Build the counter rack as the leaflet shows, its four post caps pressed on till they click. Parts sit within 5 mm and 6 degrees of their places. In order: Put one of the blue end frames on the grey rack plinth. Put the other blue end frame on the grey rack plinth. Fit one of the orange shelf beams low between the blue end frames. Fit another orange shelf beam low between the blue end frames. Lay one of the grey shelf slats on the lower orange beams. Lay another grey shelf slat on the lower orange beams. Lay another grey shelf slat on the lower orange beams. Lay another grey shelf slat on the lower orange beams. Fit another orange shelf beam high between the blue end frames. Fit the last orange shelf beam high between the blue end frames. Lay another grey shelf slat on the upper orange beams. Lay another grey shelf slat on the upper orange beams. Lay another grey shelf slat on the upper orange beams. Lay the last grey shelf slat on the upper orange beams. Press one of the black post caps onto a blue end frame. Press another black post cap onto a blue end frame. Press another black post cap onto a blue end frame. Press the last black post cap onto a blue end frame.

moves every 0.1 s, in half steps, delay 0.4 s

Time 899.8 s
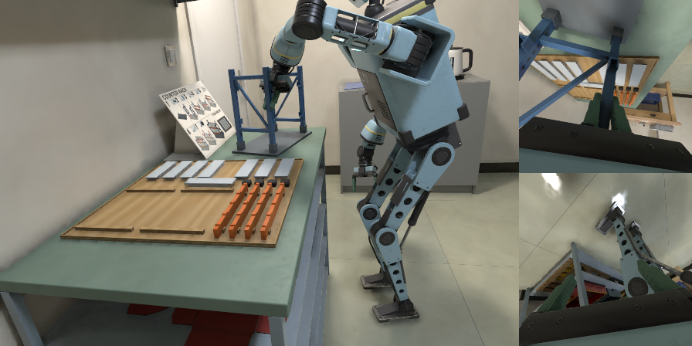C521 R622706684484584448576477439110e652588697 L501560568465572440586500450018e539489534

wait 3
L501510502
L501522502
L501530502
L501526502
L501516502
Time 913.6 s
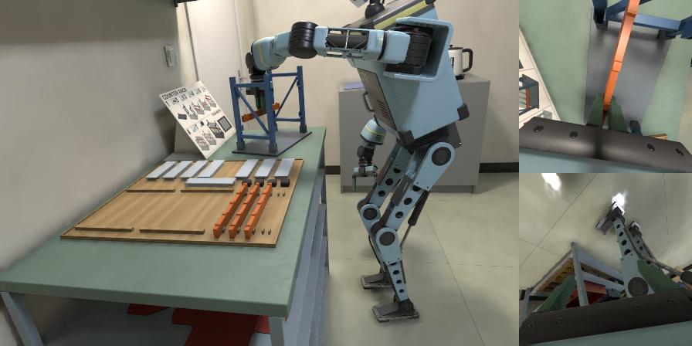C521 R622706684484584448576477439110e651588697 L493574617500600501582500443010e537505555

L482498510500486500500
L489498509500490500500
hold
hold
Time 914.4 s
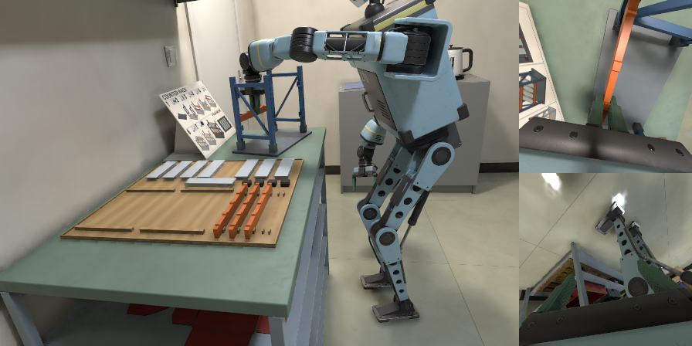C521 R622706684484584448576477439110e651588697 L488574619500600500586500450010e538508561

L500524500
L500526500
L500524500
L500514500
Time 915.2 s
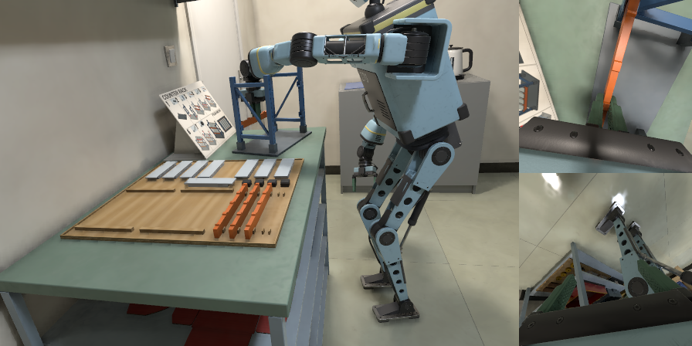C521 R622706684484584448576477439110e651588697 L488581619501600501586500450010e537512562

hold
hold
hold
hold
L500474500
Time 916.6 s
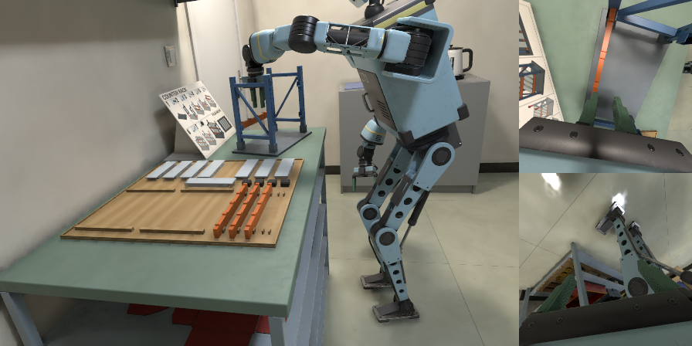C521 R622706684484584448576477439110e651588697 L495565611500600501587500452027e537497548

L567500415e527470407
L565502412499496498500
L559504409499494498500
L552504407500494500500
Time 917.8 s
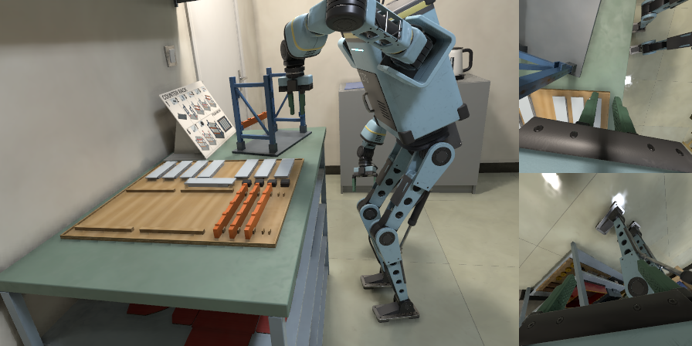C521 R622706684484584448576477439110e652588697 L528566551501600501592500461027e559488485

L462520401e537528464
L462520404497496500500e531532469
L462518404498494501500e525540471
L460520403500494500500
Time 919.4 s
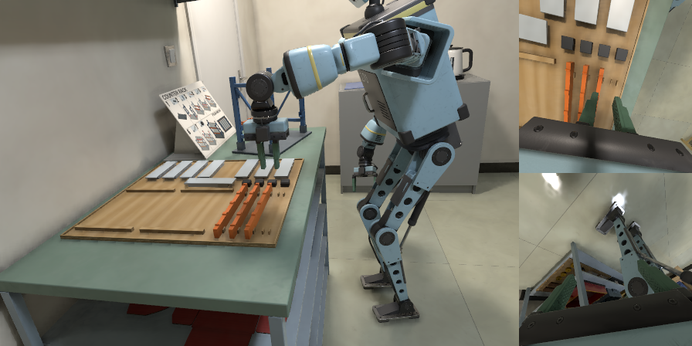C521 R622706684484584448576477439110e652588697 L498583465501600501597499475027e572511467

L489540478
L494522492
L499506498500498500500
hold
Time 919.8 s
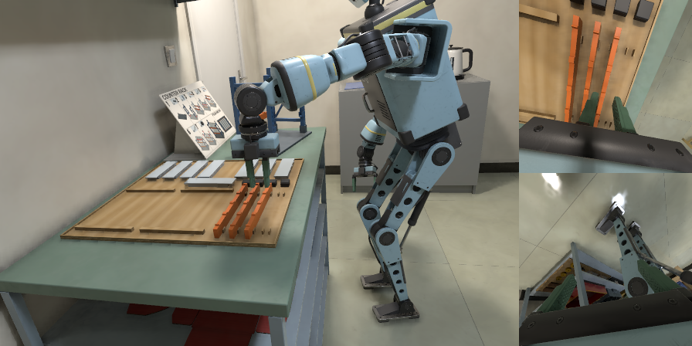C521 R622706684484584448576477439110e652588697 L492589449501600501597499478027e562517473

hold
L498508501
L500516500
L500524500
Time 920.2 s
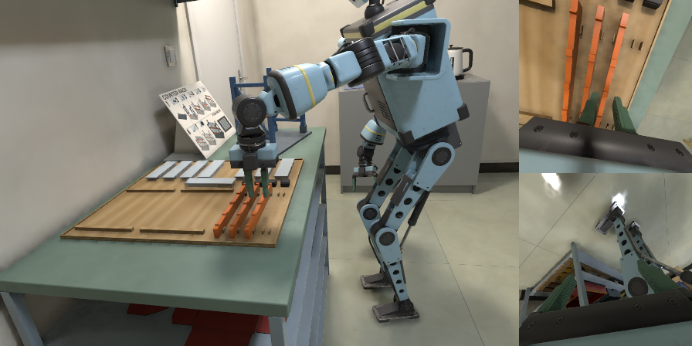C521 R622706684484584448576477439110e652588697 L492592448501600501598499478027e561520475

L499526498500500503500
L498528501
L500528500500500500500
L498524501
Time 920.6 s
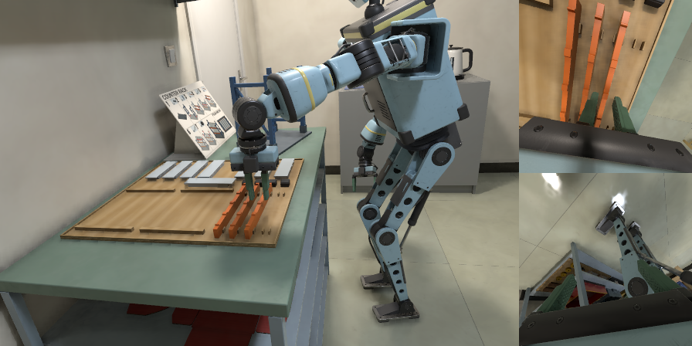C521 R622706684484584448576477439110e652588697 L492595448501600500598499479027e560521475

L498518501
L502510499
L502504499
hold
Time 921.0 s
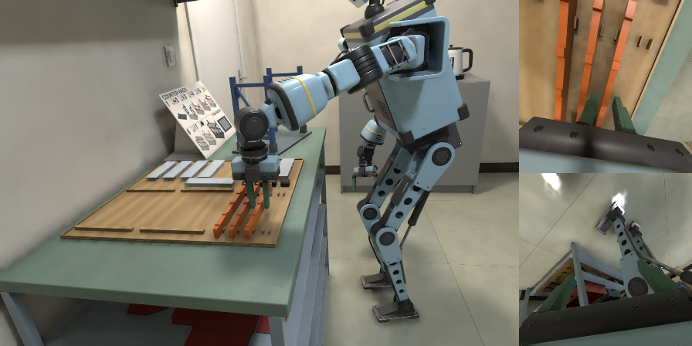C521 R622706684484584448576477439110e652588697 L491601448500600500598500478027e560524476

L500500500500500500473
hold
hold
hold
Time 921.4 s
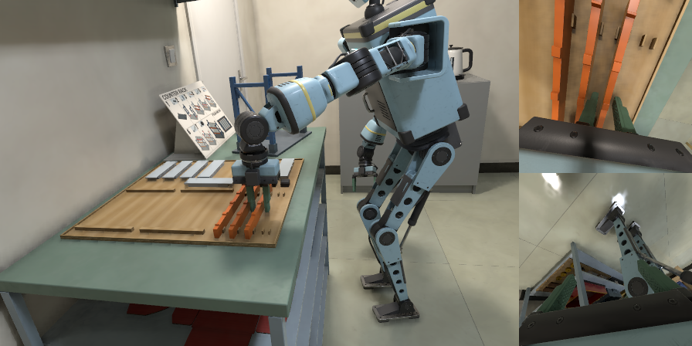C521 R622706684484584448576477439110e652588697 L491603448500600500598500478027e559525476

L500500500
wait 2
L500474500
L500448503
L506438516
L514448538500502500500
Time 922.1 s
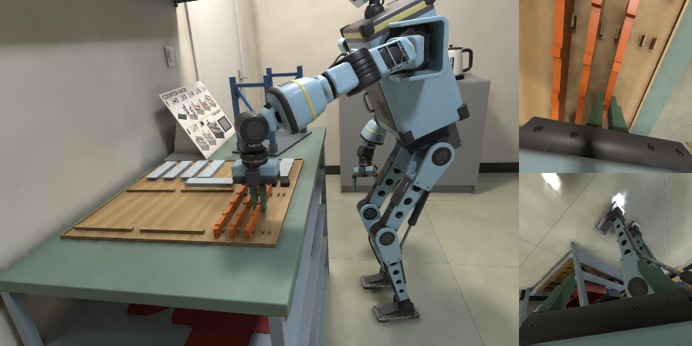C521 R622706684484584448576477439110e652588697 L491603448500600500598500478010e559525476

L523460562
L531472581502504499500
L536478593502504499500
L536478600502504499500
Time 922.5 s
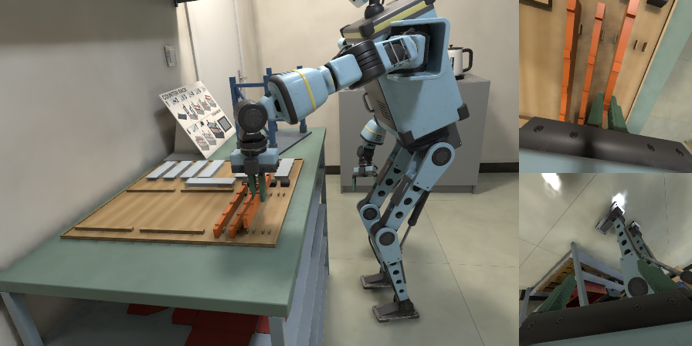C521 R622706684484584448576477439110e652588697 L492594450500600500598500478010e562520473

L536478603502504499500
L536478603500504500500
L538478601500504500500
L538478601502504499500
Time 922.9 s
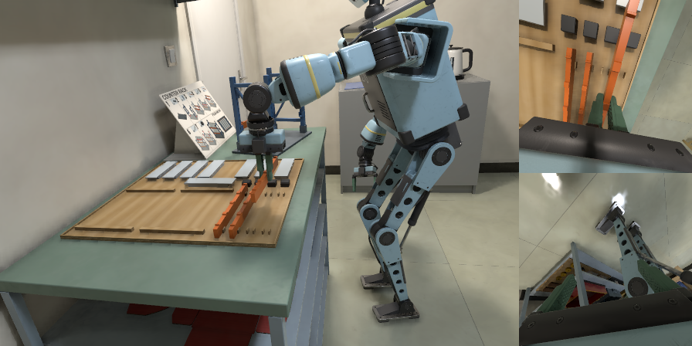C521 R622706684483584448576477439110e652588697 L498587469500600500597500476010e573513466

L536478603502504499500e491482508
L536478603502506499500
L536476603
L536478603500504497500
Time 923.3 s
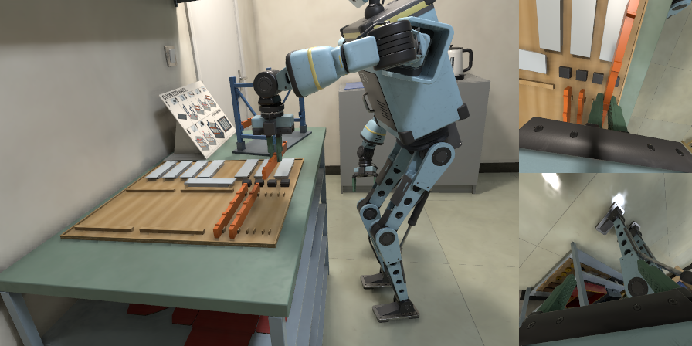C521 R622706684483584448576477439110e652588697 L505582488499600500596501473010e576511464

L533480602500504497500
L532482604500504500500e459474535
L532484604500506500500e455474540
L530484605e449476551
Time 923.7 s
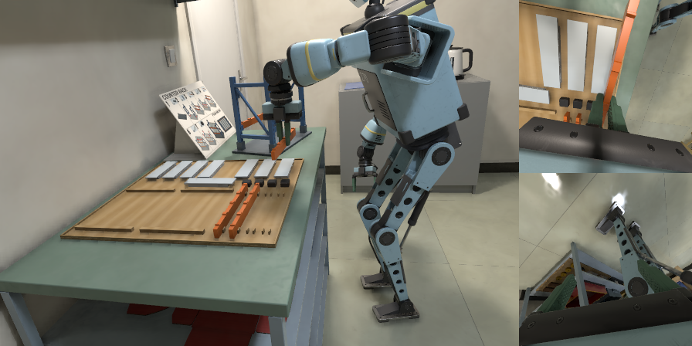C521 R622706684484584448576477439110e651588697 L514577514500600500595500470010e572507468

L526486606502504499500e445478559
L524488607502504499500e445480565
L523494606500504500500e444484573
L522494607501506502500e447480580
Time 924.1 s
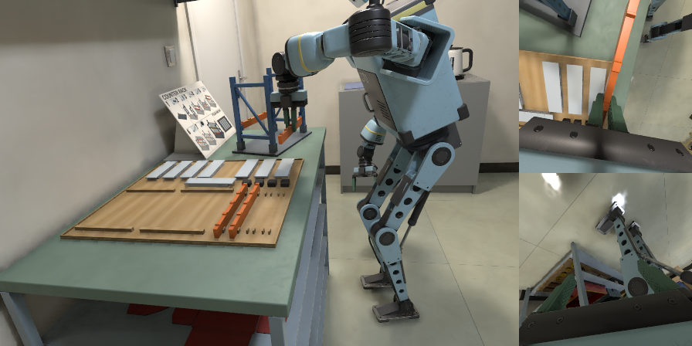C521 R622706684484584448576477439110e652588697 L521573536500600500594500466010e562502476

L520496608
L517496608500504500500
L514498608500504500500
L513500606502504499500e466494596
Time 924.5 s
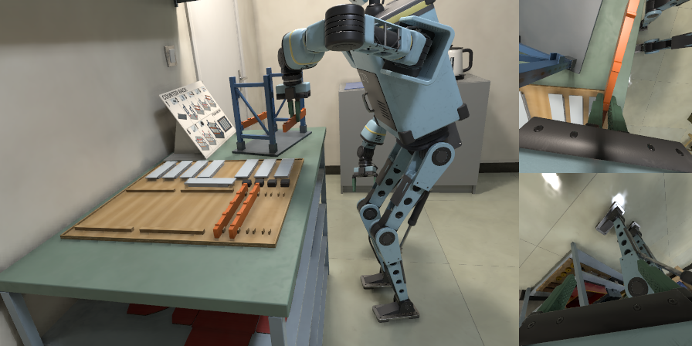C521 R622706684484584448576477439110e651588697 L525571557500600500593500464010e552498488

L505510587502504499500
L494522562
L490520532501502502500
hold
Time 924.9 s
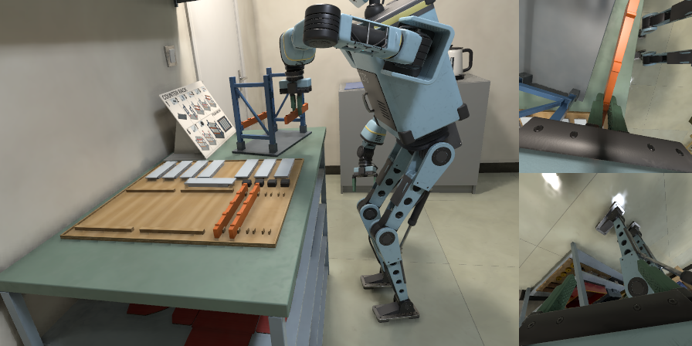C521 R622706684484584448576477439110e652588697 L529570581500600500592500461010e542496508

hold
L502498499
hold
L491500505
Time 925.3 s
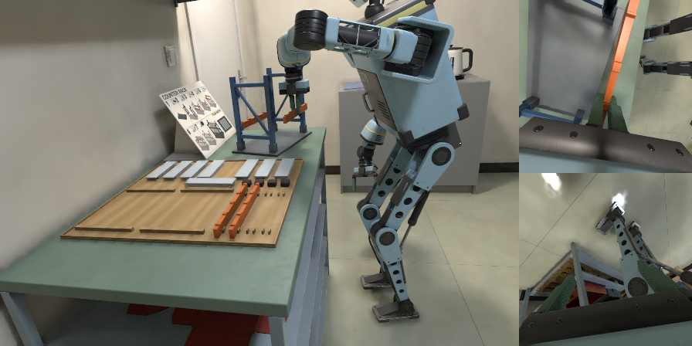C521 R622706684484584448576477439110e651588697 L528574595501600500591499459010e537498522

L481502511500502500500
L476502515503504500500
L477502516503506500500
L485502513
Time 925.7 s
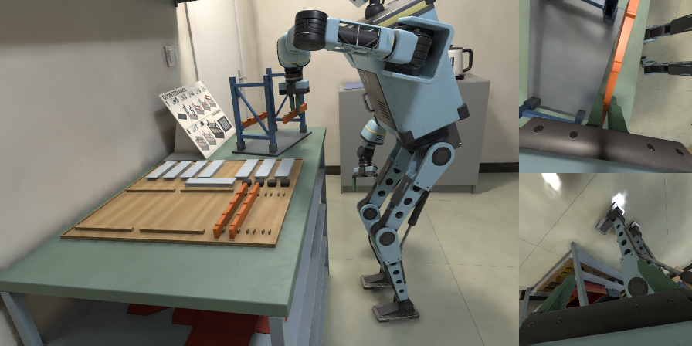C521 R622706684484584448576477439110e651588697 L528574595500600500591500459010e537498522

L496500511
L493498511500506500500
L483498511500514500500
L485498507500512500500
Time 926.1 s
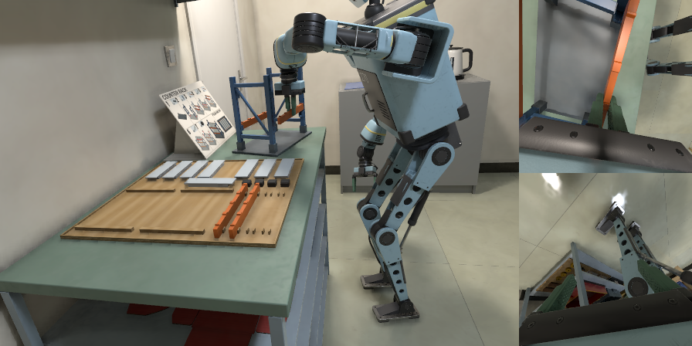C521 R622706684484584448576477439110e651588697 L524574598500600502590500456010e536499524

hold
hold
L500504500
L497510500
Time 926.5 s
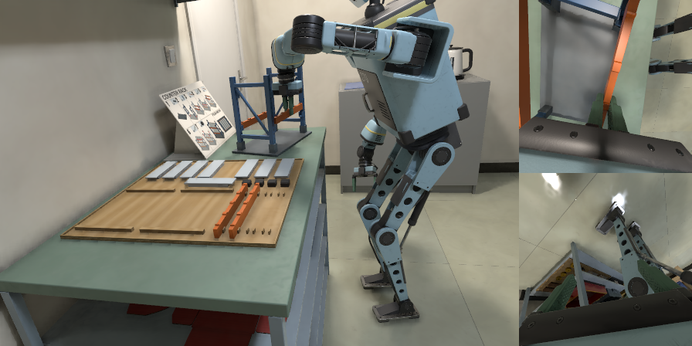C521 R622706684484584448576477439110e651588697 L521574600501600501587500450010e536501527

L497520500
L498524501
L500526500
L500524500
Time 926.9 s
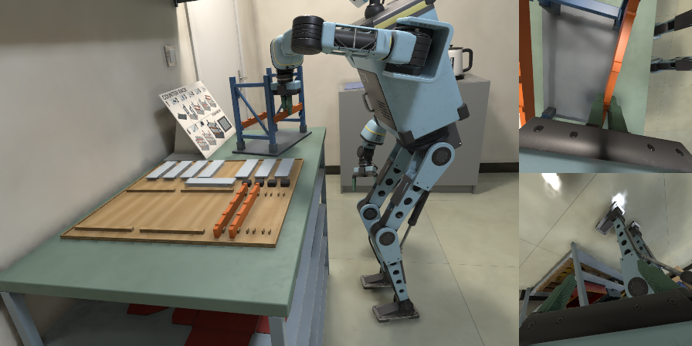C521 R622706684484584448576477439110e651588697 L521574601500600501586500450010e536501527

L500516500
hold
hold
L500502500500500500514
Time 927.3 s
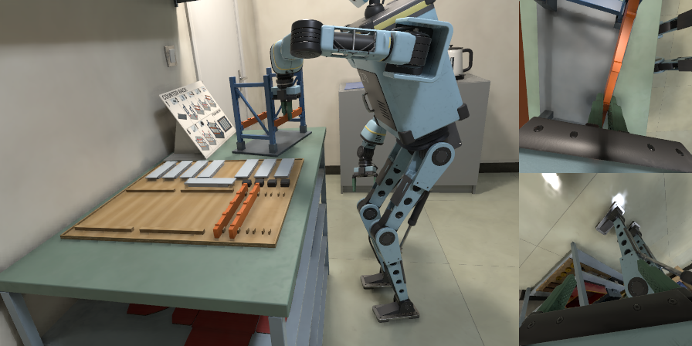C521 R622706684484584448576477439110e651588697 L520580600500600501586500450010e535504528

hold
hold
hold
hold
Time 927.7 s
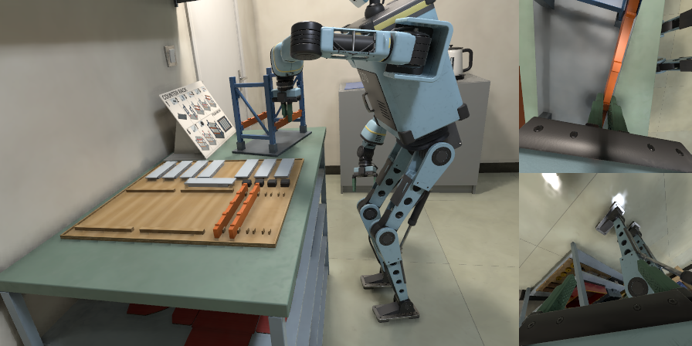C521 R622706684484584448576477439110e651588697 L520581601500600501586500450014e535505528

hold
L500474500
L503452497e508466494
L510450478
L518462453
L527478426
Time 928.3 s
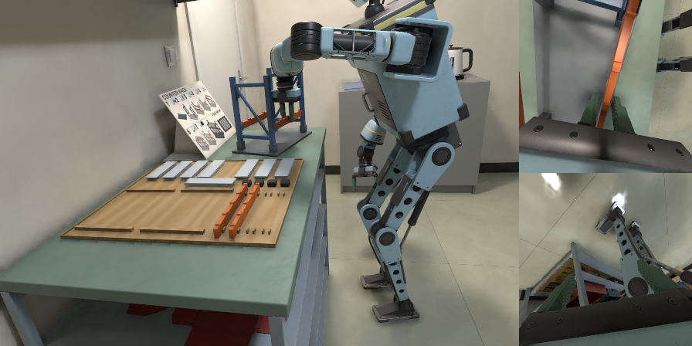C521 R622706684484584448576477439110e651588697 L520579601500600501586500450024e535504528

L534494409
L537500401
L535500405499500498500
L530500420e537496425
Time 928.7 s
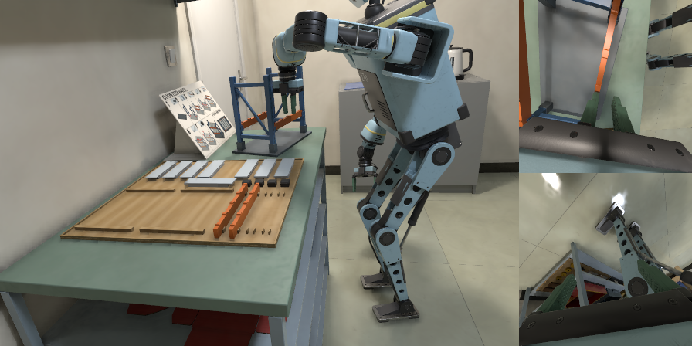C521 R622706684484584448576477439110e651588697 L524571591500600502586501450024e538497518

L522500440e532494445
L514500467
hold
L500502500
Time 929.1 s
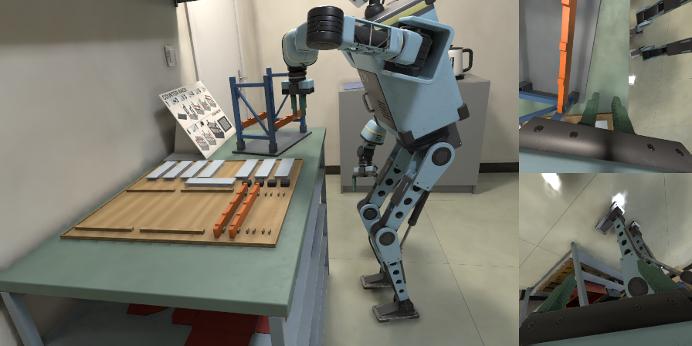C521 R622706684483584448576477439110e651588697 L531571573500600502586501450024e544497502

hold
hold
hold
B500501498
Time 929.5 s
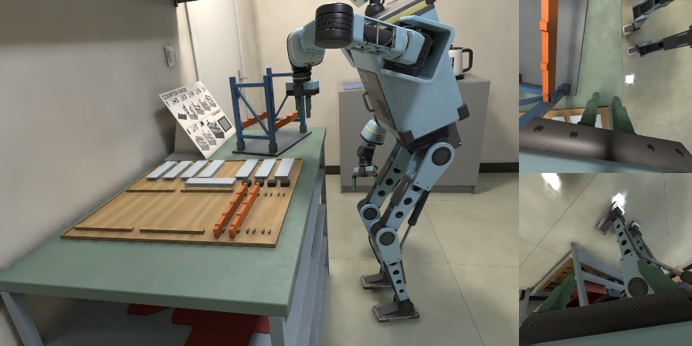C521 R622706684484584448576477439110e651588697 L534571567500600501586500450024e549497494

B499504493
B497508485
B496512477
B495516470
B494519463
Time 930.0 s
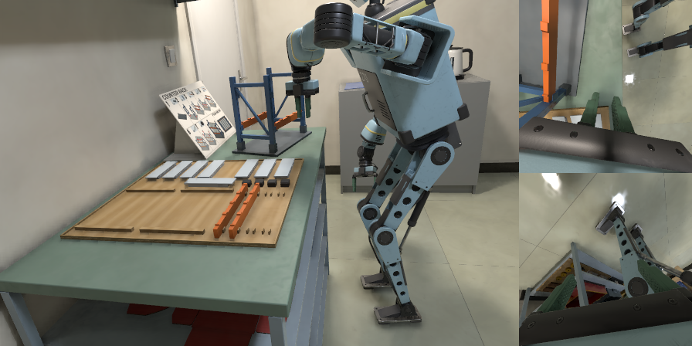C521 R623706684483584448576477439110e651588696 L534571568500600501586500449024e548497494

B493522456
B492526450
B491529444
B491532439
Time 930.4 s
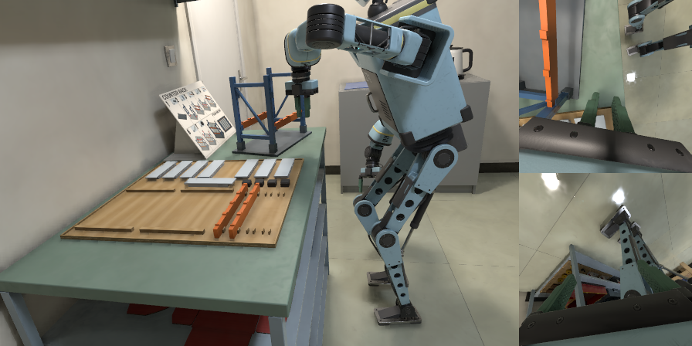C521 R632706677479584450570477432110e663588687 L533571569501600501581500442024e541497495

B491534435
B490536432
B489537429
B489538427
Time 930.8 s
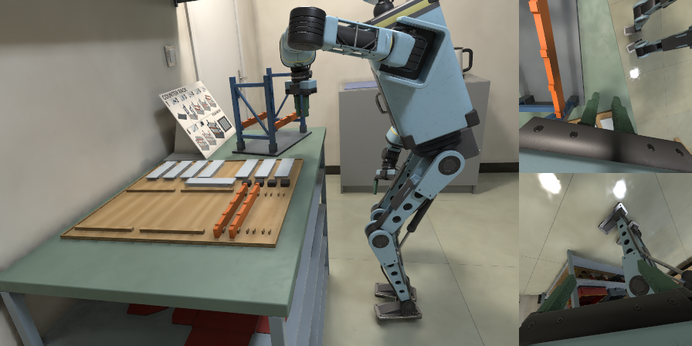C521 R649706663470584454557477421110e680588667 L533571573501600501570500429024e528497499

B490539425
B490539425
B489539426
B489538427
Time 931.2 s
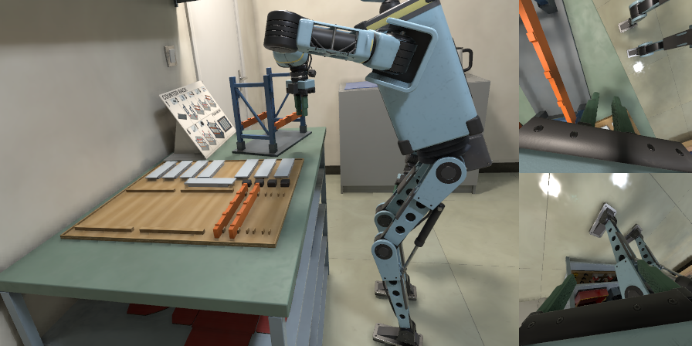C521 R663706644462584460542477412110e693588646 L533571577501600501556500417024e516497504

B490537429
B490535432
B491533436
B491531441
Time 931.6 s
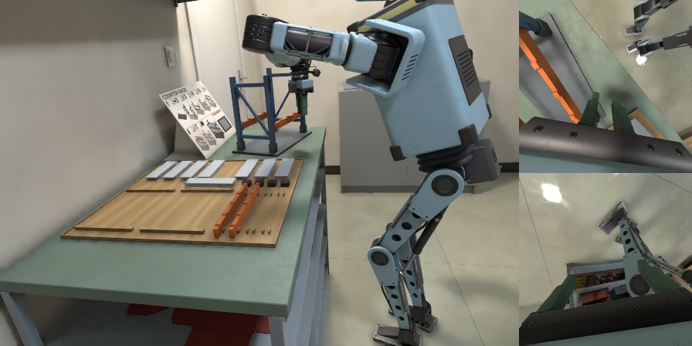C521 R677706614453584471518477404110e708588605 L534571583501600500533500406024e498497518

B492528446
B492525451
B493522457
B494518464
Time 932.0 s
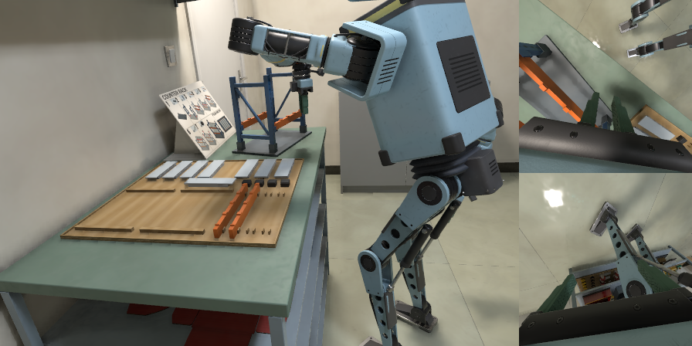C521 R683706589449584481499477403110e711588574 L536571587501600500514500401024e488497530

B495515472
B496511479
B498507487
B499503494
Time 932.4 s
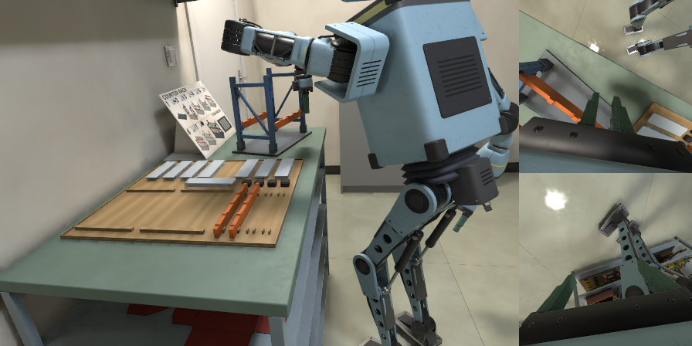C521 R684706574447584487487477404110e710588558 L538571589501600500502500400024e484497538

hold
hold
hold
hold
